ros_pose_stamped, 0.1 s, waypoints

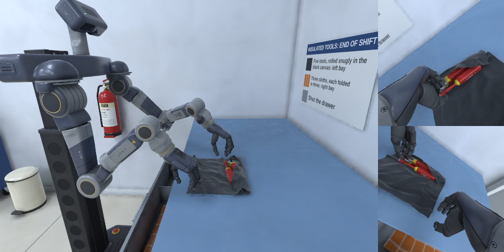R 458 -189 886, -5 12 -99, 100 -1 -5, 28, tips 14 25 124, 21 68 125, 4 68 125, -13 68 122, -27 71 109. L 597 26 894, 1 -9 -100, -100 0 -1, 24, tips 15 -28 124, 21 -66 125, 4 -66 126, -13 -67 121, -28 -68 109. Base. Camera 553 -802 1282, -11 95 -30, 99 11 -4
right_pose: {position: {x: 0.4583, y: -0.1886, z: 0.8856}, orientation: {x: -0.709, y: -0.703, z: -0.024, w: 0.060}}
right_gripper: {position: 0.0281}
right_thumb: {thumb_x: 0.0144, thumb_y: 0.0249, thumb_z: 0.1242}
right_index: {index_x: 0.0210, index_y: 0.0680, index_z: 0.1253}
right_middle: {middle_x: 0.0038, middle_y: 0.0681, middle_z: 0.1253}
right_ring: {ring_x: -0.0129, ring_y: 0.0685, ring_z: 0.1217}
right_little: {little_x: -0.0270, little_y: 0.0712, little_z: 0.1091}
left_pose: {position: {x: 0.5972, y: 0.0262, z: 0.8939}, orientation: {x: 0.706, y: -0.707, z: 0.036, w: 0.027}}
left_gripper: {position: 0.0236}
left_thumb: {thumb_x: 0.0151, thumb_y: -0.0276, thumb_z: 0.1244}
left_index: {index_x: 0.0211, index_y: -0.0661, index_z: 0.1254}
left_middle: {middle_x: 0.0040, middle_y: -0.0663, middle_z: 0.1256}
left_ring: {ring_x: -0.0126, ring_y: -0.0667, ring_z: 0.1214}
left_little: {little_x: -0.0278, little_y: -0.0684, little_z: 0.1092}
base: {forward: 0.0000, left: 0.0000, turn_left: 0.000}

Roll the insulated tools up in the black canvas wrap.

right_pose: {position: {x: 0.4624, y: -0.1682, z: 0.8806}, orientation: {x: -0.708, y: -0.703, z: -0.017, w: 0.066}}
right_gripper: {position: 0.0282}
right_thumb: {thumb_x: 0.0147, thumb_y: 0.0255, thumb_z: 0.1243}
right_index: {index_x: 0.0211, index_y: 0.0679, index_z: 0.1254}
right_middle: {middle_x: 0.0038, middle_y: 0.0682, middle_z: 0.1253}
right_ring: {ring_x: -0.0129, ring_y: 0.0688, ring_z: 0.1217}
right_little: {little_x: -0.0271, little_y: 0.0714, little_z: 0.1092}
left_pose: {position: {x: 0.5532, y: 0.0455, z: 0.8901}, orientation: {x: 0.705, y: -0.708, z: 0.026, w: 0.026}}
left_gripper: {position: 0.0250}
left_thumb: {thumb_x: 0.0151, thumb_y: -0.0266, thumb_z: 0.1244}
left_index: {index_x: 0.0211, index_y: -0.0670, index_z: 0.1254}
left_middle: {middle_x: 0.0041, middle_y: -0.0664, middle_z: 0.1256}
left_ring: {ring_x: -0.0126, ring_y: -0.0675, ring_z: 0.1214}
left_little: {little_x: -0.0278, little_y: -0.0694, little_z: 0.1093}
base: {forward: -0.0002, left: -0.0002, turn_left: 0.000}
